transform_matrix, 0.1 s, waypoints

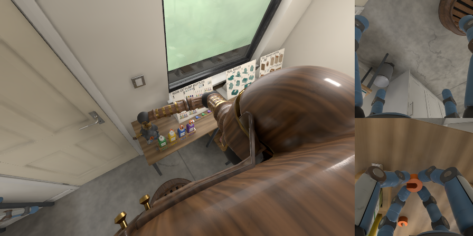R 549 -107 852, 0 0 -100, 78 -62 0, 26, tips 0 -23 178, 24 0 179, 0 22 179, -21 -1 178. L 366 516 1193, 0 0 -100, 0 -100 0, 195, tips 0 110 179, 110 0 179, 0 -110 179, -110 0 179. Base. Head -35 55. Camera 94 -39 1732, 47 -33 -82, -57 -82 0
right matrix: 0.624 0.781 0.002 0.549 0.781 -0.624 0.002 -0.107 0.003 0.000 -1.000 0.852; gripper: 0.026; thumb: 0.000 -0.023 0.178; index: 0.024 0.000 0.179; middle: 0.000 0.022 0.179; ring: -0.021 -0.001 0.178
left matrix: 1.000 0.000 -0.002 0.366 0.000 -1.000 -0.003 0.516 -0.002 0.003 -1.000 1.193; gripper: 0.195; thumb: 0.000 0.110 0.179; index: 0.110 0.000 0.179; middle: 0.000 -0.110 0.179; ring: -0.110 0.000 0.179
base: 0.000 0.000 0.000
head: -0.607 0.963

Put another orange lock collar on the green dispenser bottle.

right matrix: 0.609 0.793 0.002 0.538 0.793 -0.609 0.003 -0.114 0.003 0.000 -1.000 0.935; gripper: 0.011; thumb: 0.000 -0.017 0.175; index: 0.012 0.000 0.173; middle: 0.000 0.010 0.173; ring: -0.010 0.000 0.173
left matrix: 1.000 0.001 -0.001 0.366 0.001 -1.000 -0.002 0.516 -0.001 0.002 -1.000 1.193
base: -0.001 0.000 0.000
head: -0.595 0.964
